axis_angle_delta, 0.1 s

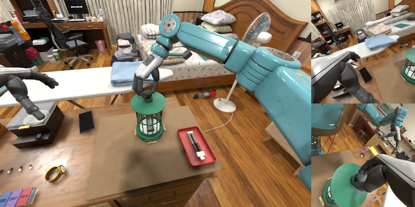R 531 -112 248, 0 0 -100, -24 97 0, 27, tips 15 24 125, 24 66 126, 7 66 125. L 511 181 302, 2 -39 -92, -100 -4 0, 96, tips 14 27 114, 21 -121 115, 4 -122 116. Base. Head -17 42. Camera 154 -25 535, 71 -22 -67, -30 -95 0

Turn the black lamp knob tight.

right position: 0.0 -0.1 -0.1; rotation: 0.00 0.00 -1.00 9.4; gripper: 1.1; thumb: 0.0 0.9 -0.2; index: -0.1 -0.6 -0.1; middle: -0.1 -0.2 -0.1
left position: 0.0 0.0 0.0; gripper: 9.6; thumb: 0.1 0.0 0.0; index: 0.0 0.1 0.0; middle: 0.0 0.0 0.0
head: 0.1 0.0
